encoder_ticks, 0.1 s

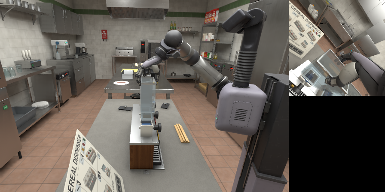R joints 128 4 97 80 -86 -85 59, 433 170 393, 0 1 -100, 93 37 0, 52, tips 13 8 105, 20 72 106, 6 72 105, -8 36 47. Torso joints 733. Base. Camera 232 799 563, 31 -89 -33, -94 -33 2
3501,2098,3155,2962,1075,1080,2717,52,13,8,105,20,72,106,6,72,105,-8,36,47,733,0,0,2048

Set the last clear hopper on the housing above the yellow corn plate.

3495,2106,3146,2985,1069,1091,2731,37,15,44,95,19,53,103,5,53,101,-8,35,48,733,0,0,2048
